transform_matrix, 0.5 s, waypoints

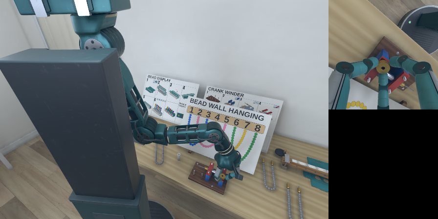R 39 -433 84, -1 0 -100, 28 96 0, 24, tips 0 -19 153, 19 11 153, -18 10 153. Base. Camera -426 -240 738, 83 10 -56, 10 -99 -3
matrix: -0.959 0.283 -0.005 0.039 0.283 0.959 -0.001 -0.433 0.005 -0.002 -1.000 0.084; gripper: 0.024; thumb: 0.000 -0.019 0.153; index: 0.019 0.011 0.153; middle: -0.018 0.010 0.153
base: 0.000 0.000 0.000

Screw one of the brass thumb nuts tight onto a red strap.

matrix: -0.459 0.888 -0.002 0.039 0.888 0.459 0.002 -0.432 0.003 -0.001 -1.000 0.082; gripper: 0.006; thumb: 0.000 -0.013 0.150; index: 0.012 0.007 0.150; middle: -0.012 0.007 0.150
